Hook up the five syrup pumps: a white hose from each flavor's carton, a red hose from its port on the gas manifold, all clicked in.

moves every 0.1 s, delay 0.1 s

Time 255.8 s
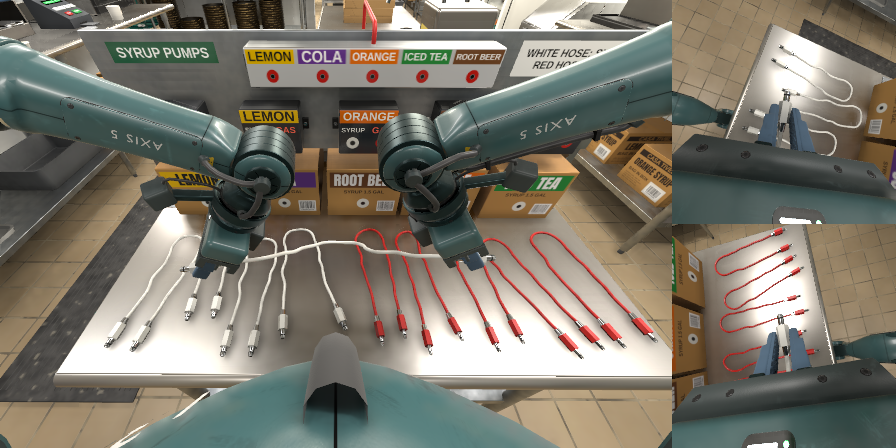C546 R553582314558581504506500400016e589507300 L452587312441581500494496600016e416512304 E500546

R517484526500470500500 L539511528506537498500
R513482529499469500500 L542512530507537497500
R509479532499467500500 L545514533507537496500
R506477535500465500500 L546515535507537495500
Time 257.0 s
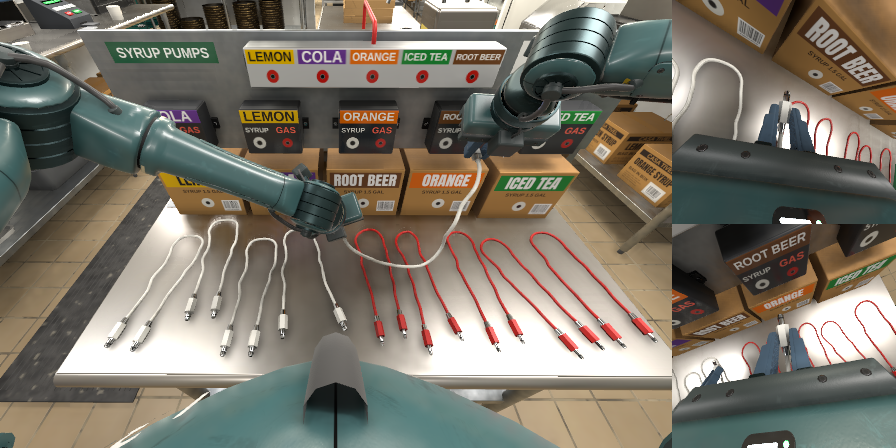C546 R561565360507582557599500487016e616513282 L504609358519577561594468511016e431527312 E500546

R494512520500493500500 L504512522500506499500
R496508510500496500500 L501507513500503499500
R498503504
hold
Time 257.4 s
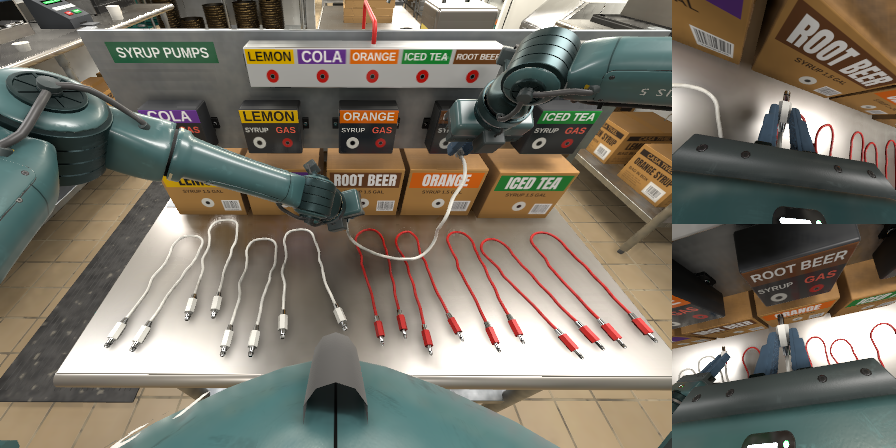C546 R559571370500582558600500500016e612515287 L507615368528576558594466499016e433532313 E500546

hold
hold
L504501502
L509502504
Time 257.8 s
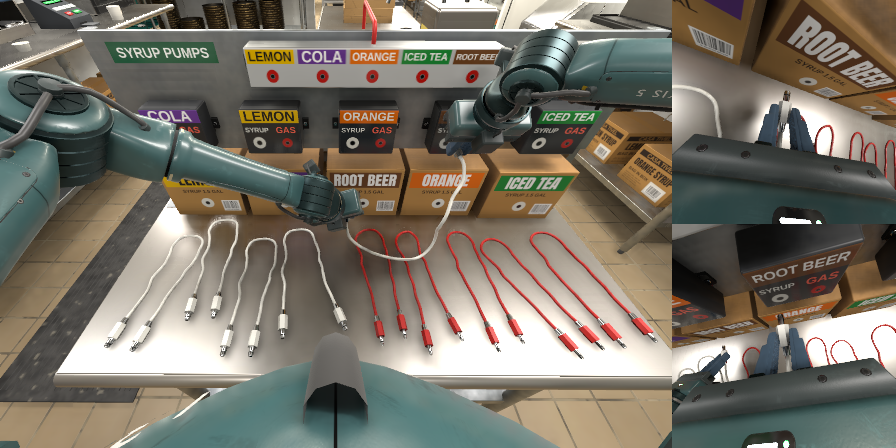C546 R559571370500582558600500500016e612515287 L508615369528576558594466500016e434532313 E500546

L516505507
L520506509
L520507510
L517506512
